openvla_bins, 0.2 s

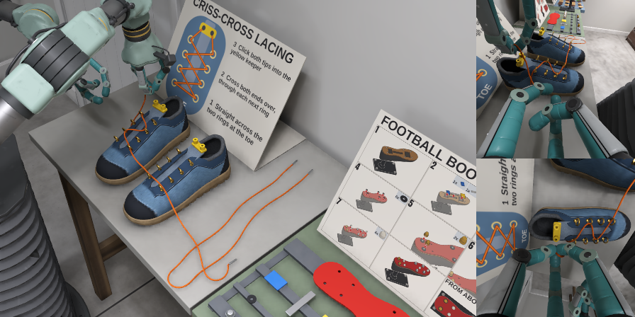R -206 -170 1376, 9 68 73, -92 33 -20, 0, tips 0 -7 145, 7 5 146, -6 3 144. L -333 -151 1389, 64 76 -11, -37 18 -91, 21, tips 0 -28 102, 12 -7 146, -12 -7 146. Base. Camera 1000, 0 -72 -70

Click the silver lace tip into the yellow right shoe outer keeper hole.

130 129 130 124 135 149 0 128 128 128 128 128 128 128 128 128 128 128 128 128 128 128 38 128 128 127 128 128 128 128 128 128 128 128 128
